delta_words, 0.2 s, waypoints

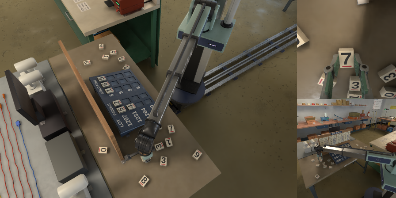R -21 1076 295, 0 100 0, -43 0 90, 33. Base. Camera 1100, 0 85 53, 100 0 0

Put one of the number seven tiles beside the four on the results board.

R right 0 close 33 B500500500
